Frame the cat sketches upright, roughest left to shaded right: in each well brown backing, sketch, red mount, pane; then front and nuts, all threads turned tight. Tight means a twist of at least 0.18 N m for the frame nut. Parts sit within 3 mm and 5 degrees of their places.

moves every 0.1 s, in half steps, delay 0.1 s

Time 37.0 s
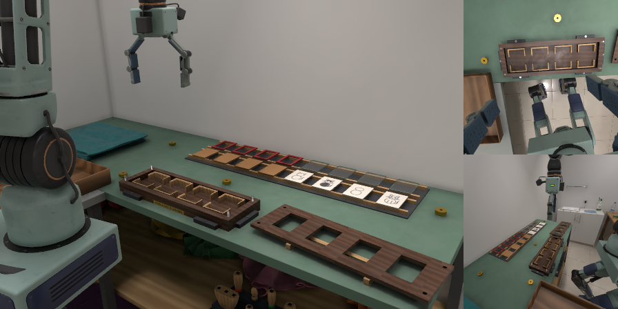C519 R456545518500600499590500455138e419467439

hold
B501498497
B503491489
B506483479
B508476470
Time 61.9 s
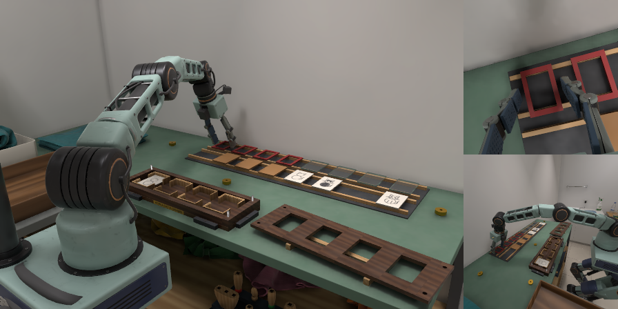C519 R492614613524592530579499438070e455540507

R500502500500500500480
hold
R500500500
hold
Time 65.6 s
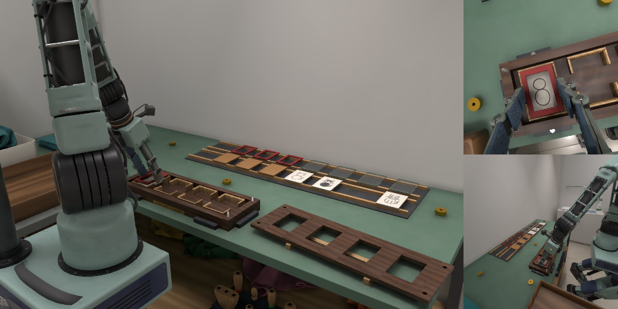C519 R440610534524592530579499438055e426481453

R500512500
R500508500
hold
hold
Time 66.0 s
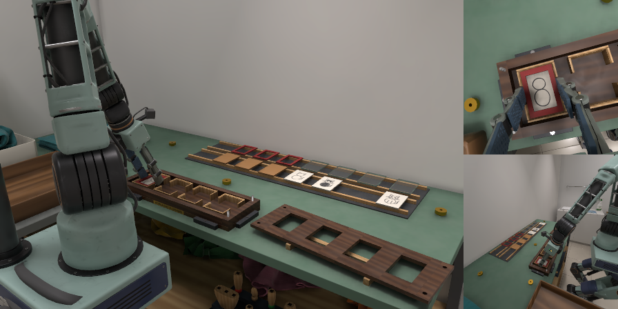C519 R440612534524592530579500439055e425482454

R500502500500500500510
R500502500500500500507
hold
hold
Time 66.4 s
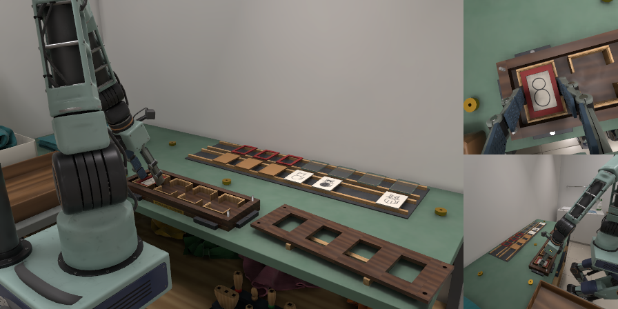C519 R440612534524592530579499439062e425482455

R500494500
R500476500
R509458499500500500508
R541452495
R574458494
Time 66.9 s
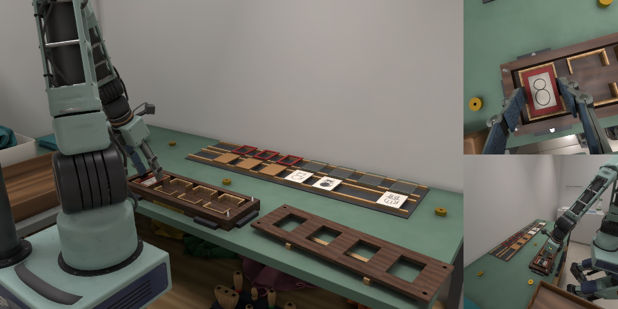C519 R441608534524592530579500439062e428480451

R594474492
R604490489
R609498489501500498500
R608498491
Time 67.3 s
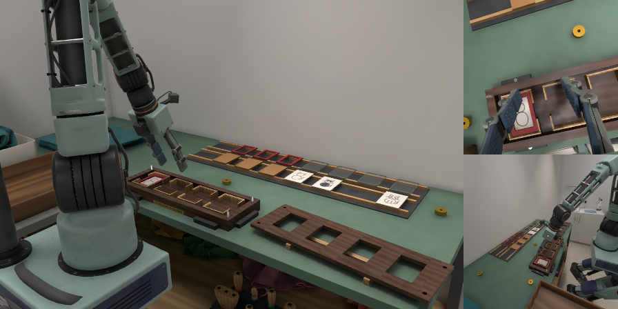C519 R460602532523592530579500439070e436478446

R606498490
R608500491501502498500
R608500491
R606500490501500498500
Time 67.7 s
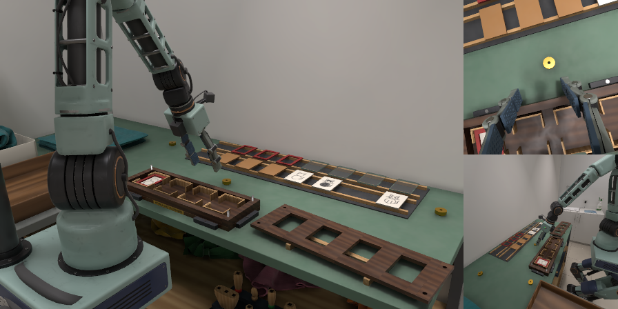C519 R484601529524592531579500438070e443478447

R606498490
R607500488
R607500488501500498500
R606500490
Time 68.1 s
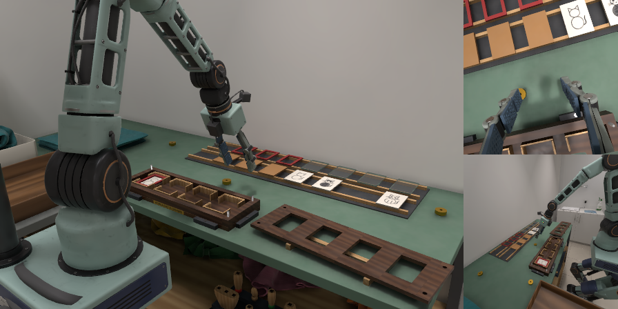C519 R507601527524592531579500438070e453480450

R606500490502500496500
R607500488
R604500489
R607500488
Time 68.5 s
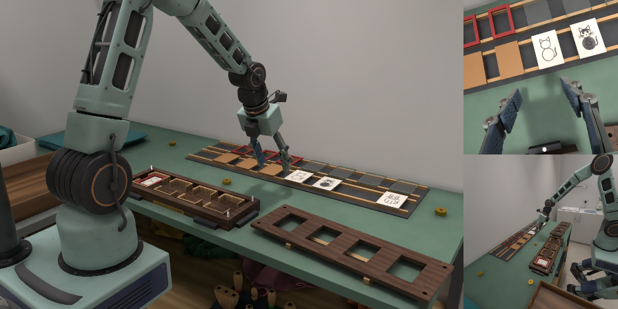C519 R530601525525592532579500438070e465483452

R606500490
R606498490503500499500
R606500490
R607500488
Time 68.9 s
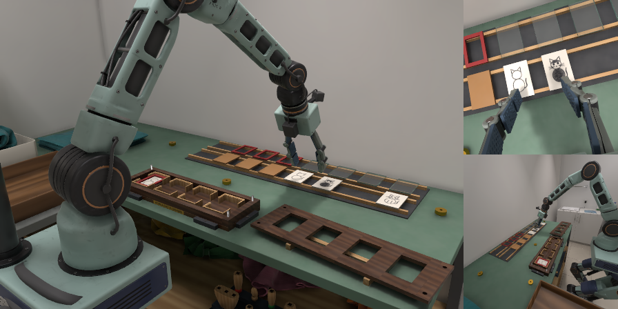C519 R551601523525592532579500439070e479490454

R604500489
R607500488
R605500488502500496500
R604500489
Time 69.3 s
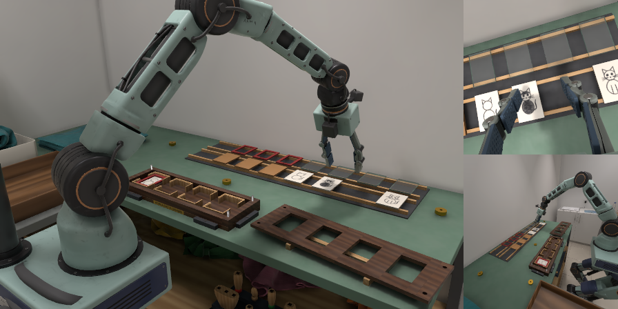C519 R577601520524591532579501439070e493500455

R606500490
R604506489
R602512491503502499500
R593518491
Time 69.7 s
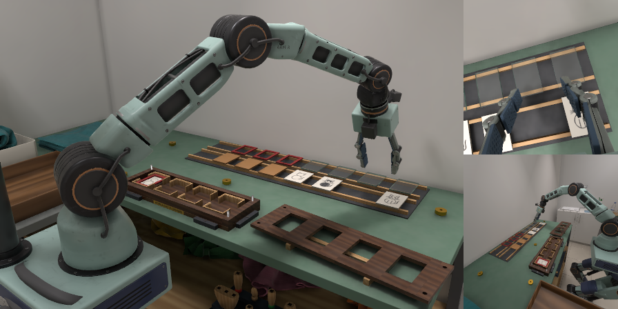C519 R597602518525591532579500439070e507516456

R565524495
R538524498502500496500
R516512502
hold
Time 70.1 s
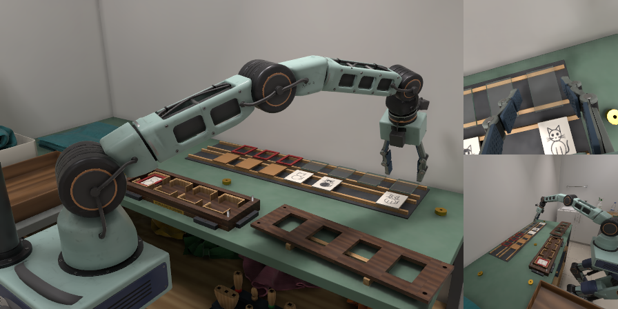C519 R614607516524591533579501439070e517535457

hold
R500498500
R500504500
R502516501498500499500
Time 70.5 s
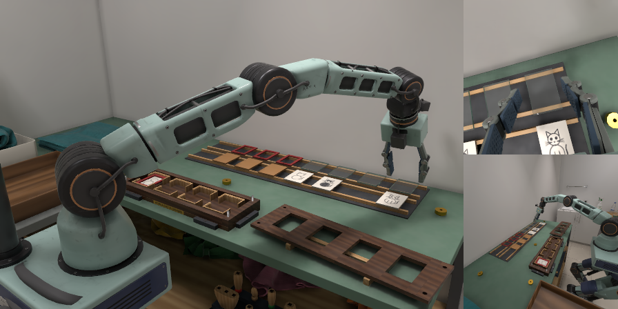C519 R615608516526591533579500439070e518536457

R501528503497500501500
R501530503
R500524500
R500514500
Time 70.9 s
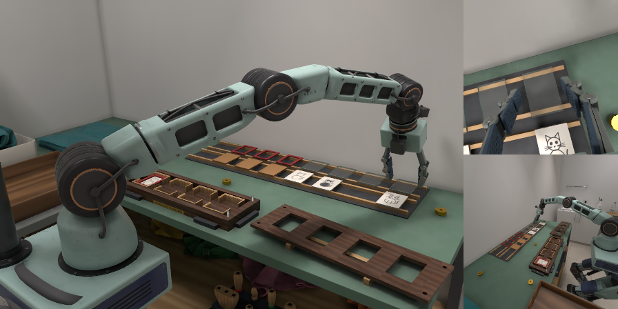C519 R615613516525591532579500439070e518539457

hold
R500502500
R500500500500500500480
hold
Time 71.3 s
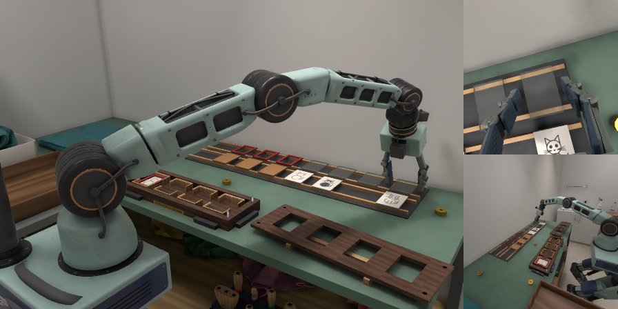C519 R615615516525591532579500439070e518539457

hold
hold
hold
hold
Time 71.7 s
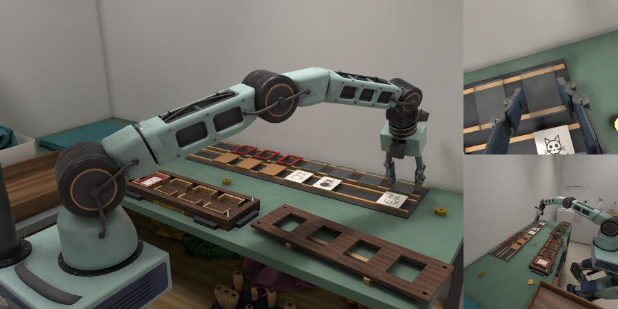C519 R615615516525591532579500439055e518539457

R499496502500500500492
R497478501
R487456501
R457446504
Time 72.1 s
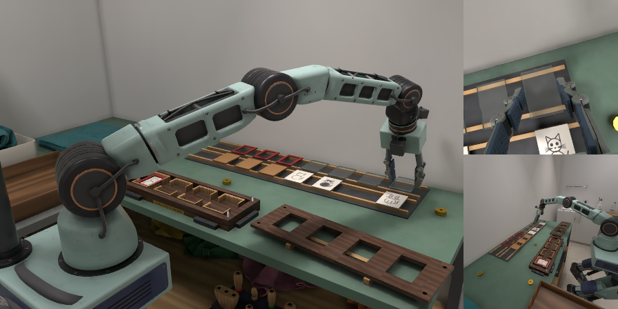C519 R615611516525591532579500439055e518538457

R427450508
R405462510e431384504
R396480511e428400502
R394494510
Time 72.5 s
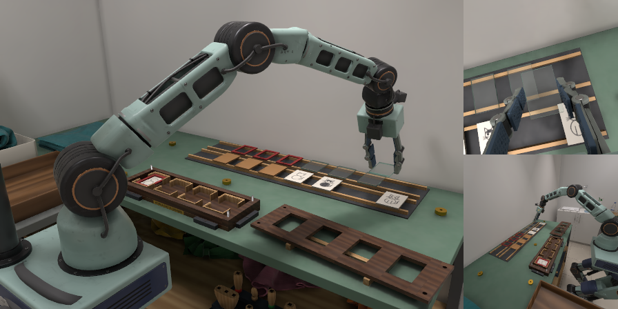C519 R598602518526591533579500438055e507516457

R392500509
R392500509
R392502509
R391502511
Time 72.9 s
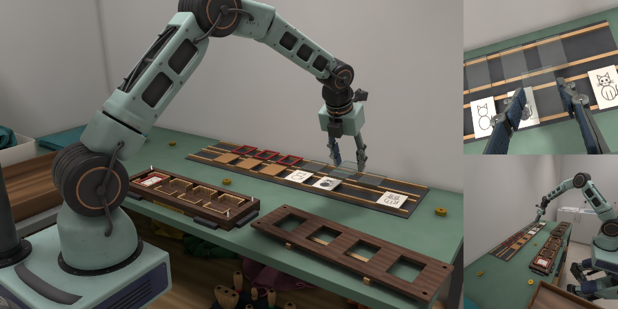C519 R575601520526591533579500438055e492499456

R393500512
R394500510
R394500510
R394502510
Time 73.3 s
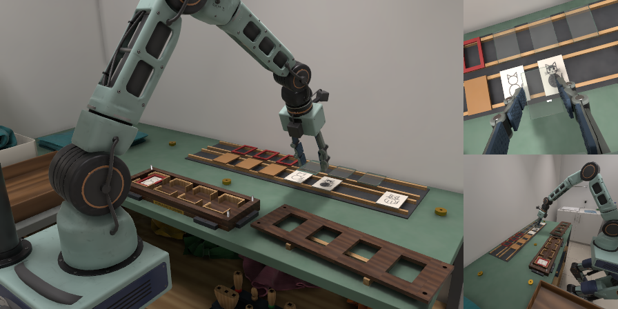C519 R551601523526591533579500438055e478489454

R393502512
R393500512
R394500510
R394500510
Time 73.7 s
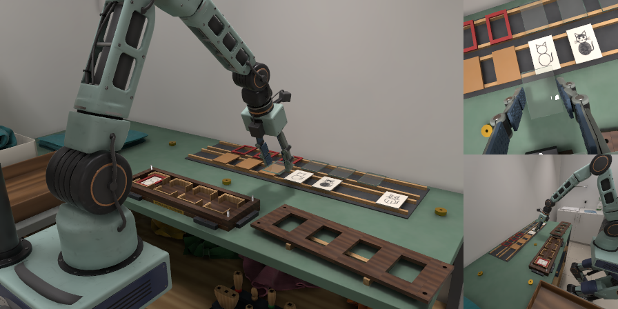C519 R531601525526591533579500438055e464483452

R393500512
R393500512
R394500510502500501500
R394500510
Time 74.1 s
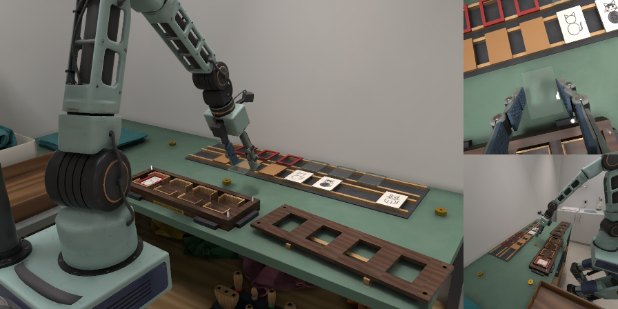C519 R504601528526591533579500438055e451480450

R393500512
R393500512
R391502511
R391502511
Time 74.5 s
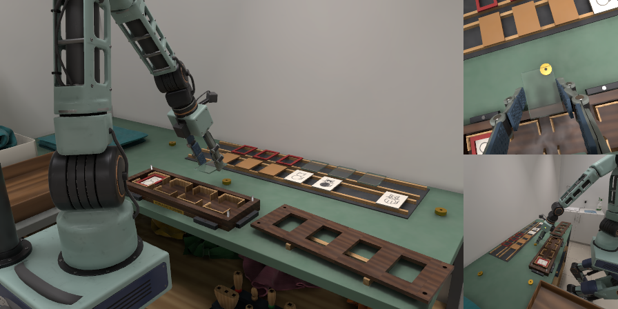C519 R481601530526591533579500438055e441478447

R391500511
R392500509
R394502510
R397508509
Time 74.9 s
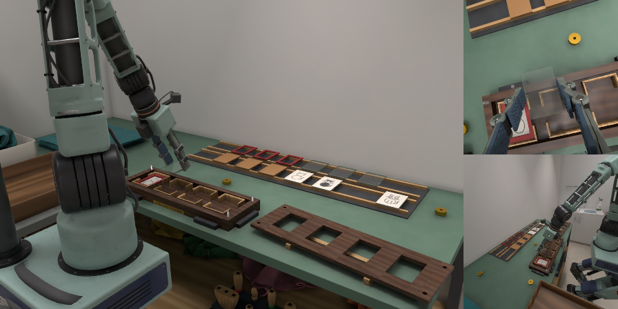C519 R457601532527590533579499438055e433478445

R407518509
R441530506
R473532502
R492520499
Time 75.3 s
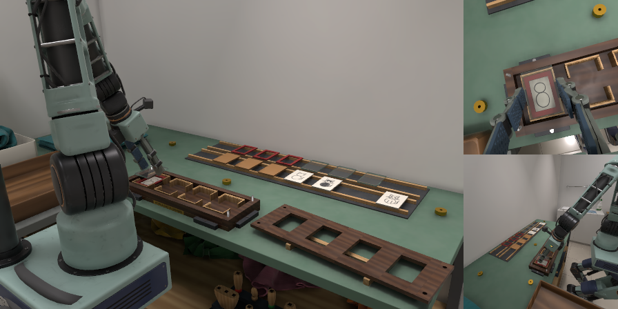C519 R441606534527590533579499438055e426479449

hold
hold
hold
R502502501
R499508502498500499500
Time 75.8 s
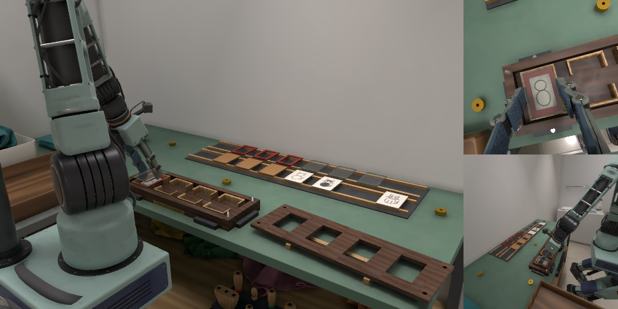C519 R441607534526591533579500438055e424480450

R499512502
R500512500498500499500
R501510498
R500510500
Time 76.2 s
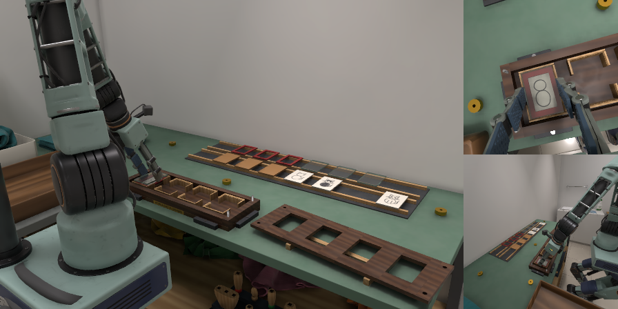C519 R441610534527591532579499438055e423481452

R500508500
hold
hold
R500500500500500500510
R500500500500500500507
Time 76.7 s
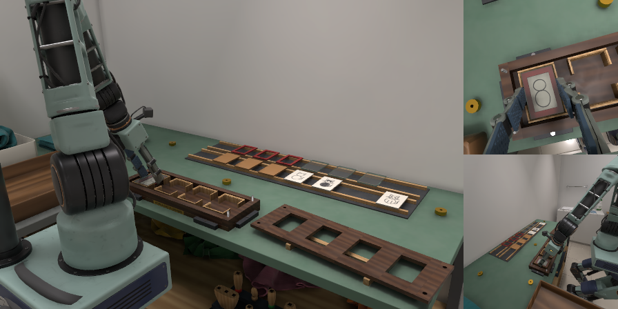C519 R441611534527591532579499438055e423482453

hold
hold
R500494500
R501476503
